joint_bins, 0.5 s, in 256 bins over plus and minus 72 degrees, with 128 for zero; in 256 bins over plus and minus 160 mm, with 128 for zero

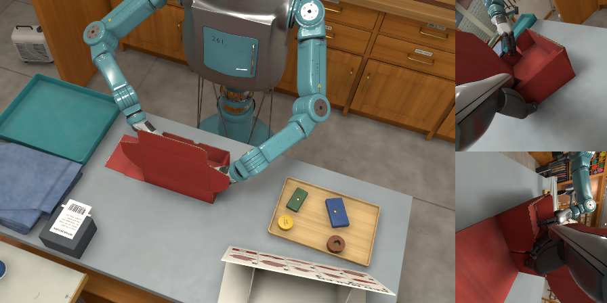R joints 56 45 -63 99 69 -39 -60, 559 -140 48, 59 2 -81, -2 100 1, 0, tips 13 40 123, 22 51 125, 5 52 125. L joints 61 21 -49 65 75 -73 -61, 574 116 22, 7 6 -100, -8 100 5, 26, tips 17 -51 121, 23 -91 126, 5 -93 125. Torso joints 282. Base. Camera 1305 332 1337, -55 -15 -82, -31 95 3

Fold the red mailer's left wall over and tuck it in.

128 128 128 128 128 128 128 1 129 128 128 128 128 128 128 128 128 118 136 128 151 117 143 131 41 125 140 133 127 126 128 128 123 128 128 128 128 128
